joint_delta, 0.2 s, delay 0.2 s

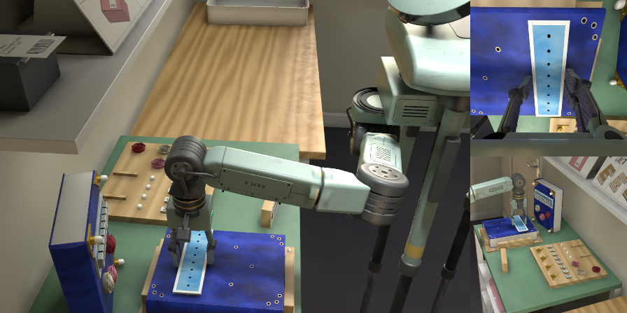R joints -87 104 80 86 76 100 -92, 633 367 95, 0 0 -100, 100 0 0, 56. Torso joints 606. Base. Camera 473 1080 867, 8 -81 -58, -100 -10 -1

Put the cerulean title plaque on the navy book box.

R499495504505504495498494 B500500500
